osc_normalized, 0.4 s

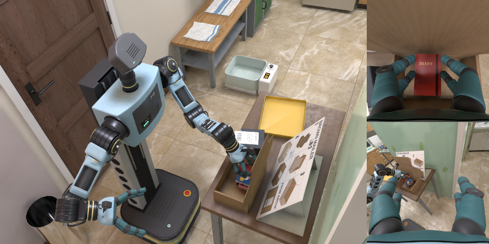R 374 -443 392, 76 53 -37, 47 -85 -24, 112, tips 19 -66 131, 19 66 131, -19 66 131, -19 -66 131. L 577 16 129, 58 0 -82, 0 -100 0, 46, tips 19 31 131, 19 -31 131, -19 -34 131, -19 34 131. Base. Camera 824 -773 1348, -39 55 -74, 88 46 -11

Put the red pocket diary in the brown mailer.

[0.000, 0.000, 0.000, 0.000, 0.000, 0.000, -1.00, 0.000, 0.000, 0.000, 0.000, 0.000, 0.000, 0.000, 0.000, 0.000, 0.000, 0.000, 0.000, 0.000, -0.001, -0.263, 0.000, 0.000, 0.000, 0.17, 0.000, 0.000, 0.000, 0.000, 0.000, 0.000, 0.000, 0.010, -0.006, 0.000, -0.012, -0.006, 0.000, 0.000, 0.000]
